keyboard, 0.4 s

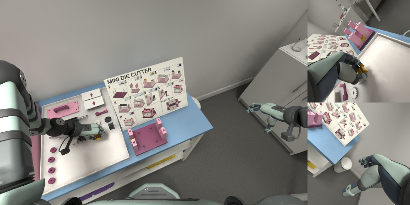R 409 501 266, 1 100 2, -35 -1 94, 81, tips 13 -10 103, 18 89 104, 4 90 105, -10 90 102. L -277 664 260, -2 100 2, -92 -1 -40, 21, tips 13 -24 104, 18 -58 105, 3 -57 105, -10 -53 102. Base. Head 0 55. Camera 741, 0 82 58, 100 0 0

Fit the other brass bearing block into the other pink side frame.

L> d73 r53 w12 i2 j1 x15
